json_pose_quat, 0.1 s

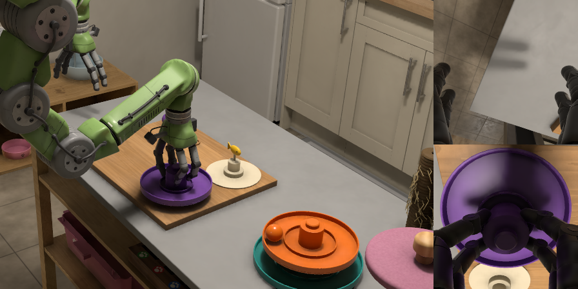R 416 -246 74, 0 0 -100, 13 99 0, 32, tips 19 -24 146, 18 24 146, -18 24 146, -18 -24 146. L 555 285 110, 0 0 -100, 20 -98 0, 126, tips 18 74 147, 18 -74 147, -18 -74 147, -18 74 147. Base. Camera -675 -1271 982, 67 56 -48, 66 -75 5
{"right": {"position": [0.416, -0.246, 0.074], "rotation": [0.002, 0.065, 0.998, 0.001], "gripper": 0.032, "thumb": [0.019, -0.024, 0.146], "index": [0.018, 0.024, 0.146], "middle": [-0.018, 0.024, 0.146], "ring": [-0.018, -0.024, 0.146]}, "left": {"position": [0.555, 0.285, 0.110], "rotation": [0.000, 0.995, 0.099, -0.001], "gripper": 0.126, "thumb": [0.018, 0.074, 0.147], "index": [0.018, -0.074, 0.147], "middle": [-0.018, -0.074, 0.147], "ring": [-0.018, 0.074, 0.147]}, "base": [0.000, 0.000, 0.000]}

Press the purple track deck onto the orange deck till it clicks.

{"right": {"position": [0.425, -0.288, 0.100], "rotation": [0.002, 0.109, 0.994, 0.000], "gripper": 0.017, "thumb": [0.018, 0.004, 0.133], "index": [0.018, -0.017, 0.124], "middle": [-0.018, -0.015, 0.125], "ring": [-0.018, 0.017, 0.125]}}
